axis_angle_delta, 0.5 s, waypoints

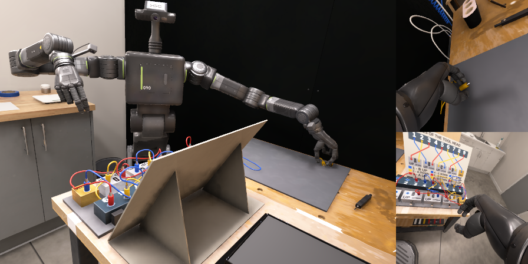R 434 -265 1089, -5 25 -97, 98 18 0, 26, tips 15 26 124, 24 67 125, 6 67 125, -10 41 66, -21 39 60. L 497 702 884, 0 1 -100, -60 -80 -1, 22, tips 15 -28 124, 24 -65 125, 6 -65 125, -10 -40 66, -22 -39 60. Base. Camera 1276 -110 1292, -91 26 -32, 25 96 8

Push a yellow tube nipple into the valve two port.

right position: 0.0 0.0 0.0; rotation: -0.31 -0.95 0.01 0.1; gripper: 2.6; thumb: 0.0 0.0 0.0; index: 0.0 0.0 0.0; middle: 0.0 0.1 0.0; little: -0.1 0.0 0.0
left position: 0.1 0.2 -0.2; rotation: -0.81 0.58 0.09 0.3; gripper: 2.3; thumb: 0.0 0.0 0.0; index: 0.0 0.0 0.0; middle: 0.0 -0.4 0.1; ring: 0.0 0.0 0.1; little: 0.0 0.0 0.0
base: 0.0 0.0 0.0
